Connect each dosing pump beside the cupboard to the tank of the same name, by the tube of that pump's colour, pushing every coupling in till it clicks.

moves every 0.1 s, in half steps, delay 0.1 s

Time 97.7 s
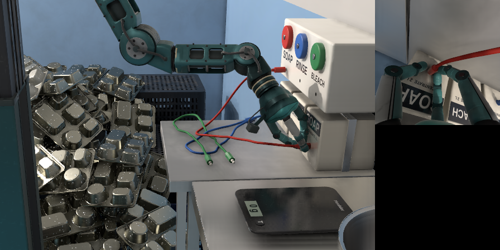C521 R573616532557582505491500600015t500470651i508505653m493504650e473563554

Rm502499502
Ri498499499m504498501
Ri499499499m503498501
Rm501499500
Rt500498501m500500499
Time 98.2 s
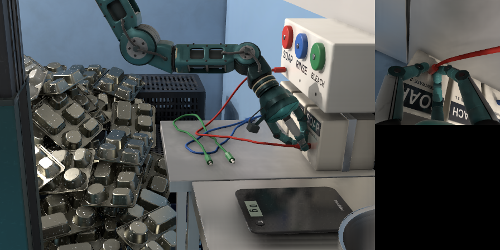C521 R573616532557582505491500600014t500472651i508505653m494504654e473563554

R492492499t500497502m499500499
R480476499500502500500t500497501
R467468501502508500500
R457472504502520500500t500499501
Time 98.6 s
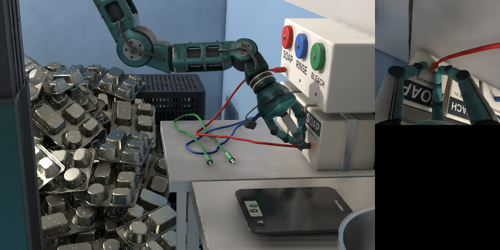C521 R569612532557582504494500600016t500468652i508505653m493504653e469565555

R450482507502530502500t500499501
R450490509502534502500
R452494511502534500500
R454498511502534502500
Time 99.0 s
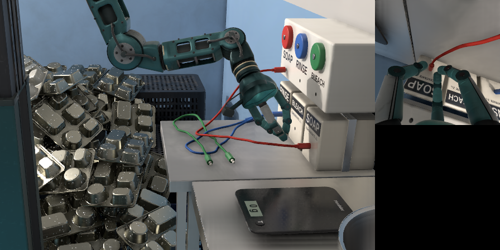C521 R558609533556583491518498598017t500467653i508505653m493504653e463567558

R454496509504534503500
R452496509504534503500
R450500507504534503500
R451506503502534502500
